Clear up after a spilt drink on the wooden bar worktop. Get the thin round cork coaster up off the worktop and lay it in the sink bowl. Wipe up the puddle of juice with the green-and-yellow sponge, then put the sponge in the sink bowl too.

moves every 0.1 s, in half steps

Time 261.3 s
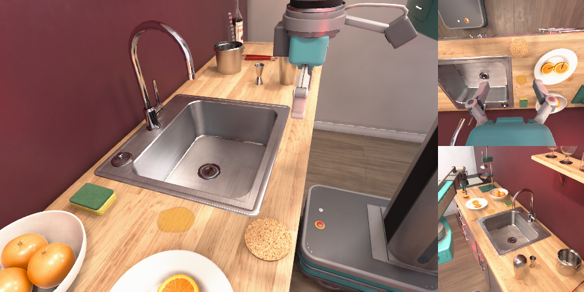C538 R523541327500600500465500406070e542492342

R500500500500500500460
R500500500502496501460
R500500500503488502460
R497500500505474506460
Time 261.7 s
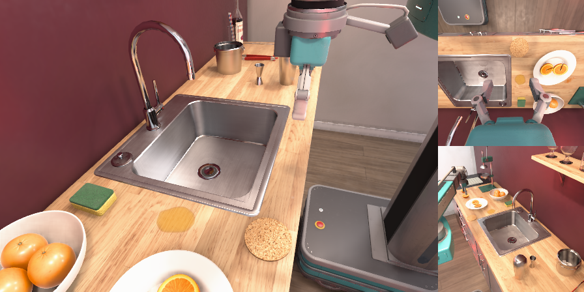C538 R523541327498600501471501404056e542492342

R496498502510460510464
R496498502513448513500
R494496501517440513500
R494494501520436513500
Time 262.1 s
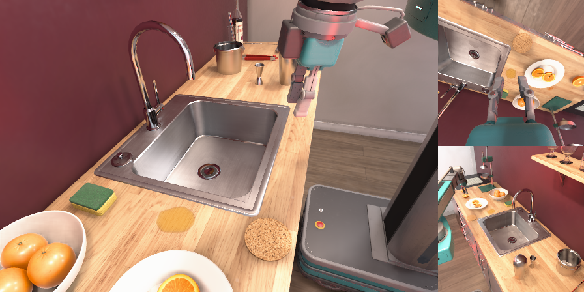C538 R522540327487599510511511401024e546492339

R493492500523434513500
R493490500524434511500
R494488498528436509500
R494486498530436508500
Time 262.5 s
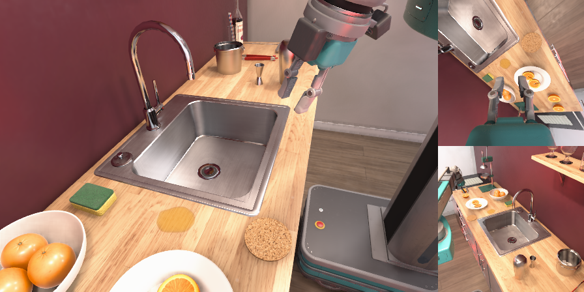C538 R521538327472594519555532423024e551492335

R494486498530436508500
R495484496532438507500
R496482495535440507500
R495480494538440504500
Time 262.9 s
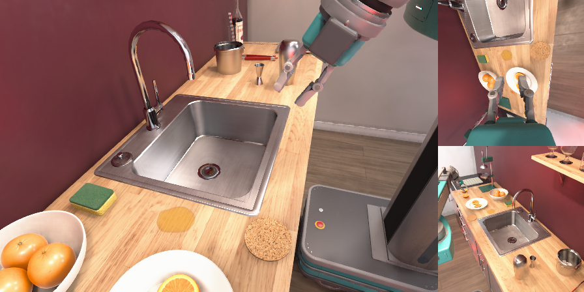C538 R519534326457587526580549466024e556492332

R495480494540440503500
R495478494540442503500
R496476492540444503500
R497476490543446503500
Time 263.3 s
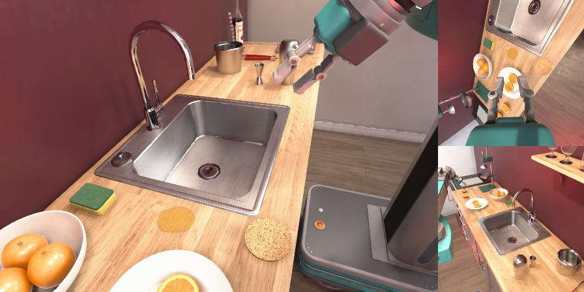C538 R518529324444577530583553519024e561492329

R500474490547446501500
R500472490549448502500
R500470487550450503500
R501470486552452502500
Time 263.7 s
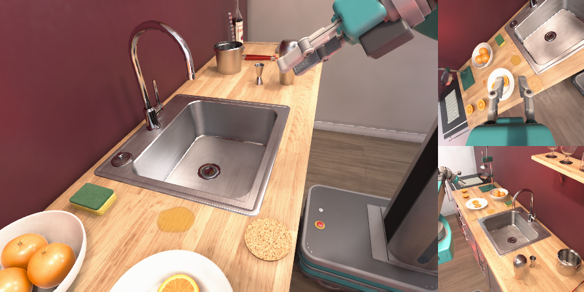C538 R518523322431565532565537566024e566492326

R503470487553454500500
R503472487552458502500
R503474487546464503500
R503480490534474501500
